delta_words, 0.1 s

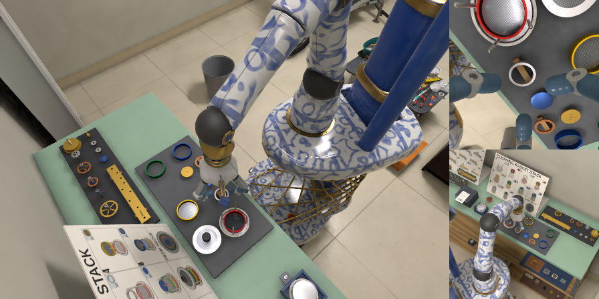R -30 653 325, 0 100 0, -93 0 36, 47, tips 0 -33 135, 27 16 132, -27 16 132. Camera 737, -2 83 56, 100 3 0

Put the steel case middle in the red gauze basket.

R left 1 down 11 away 4 tipaway 0 open 1t500500499i501499500m500500501
